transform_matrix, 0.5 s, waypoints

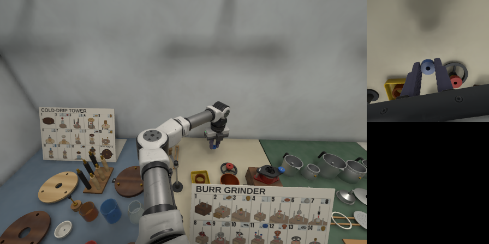R 857 -117 883, 1 1 -100, 33 -95 0, 23. Base. Camera 257 6 1482, 80 5 -60, 6 -100 0
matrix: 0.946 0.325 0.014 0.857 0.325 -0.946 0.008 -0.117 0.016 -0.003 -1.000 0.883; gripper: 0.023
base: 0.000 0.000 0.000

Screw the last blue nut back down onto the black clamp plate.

matrix: 0.630 0.777 0.005 0.735 0.777 -0.630 0.003 -0.249 0.005 0.002 -1.000 0.964; gripper: 0.000
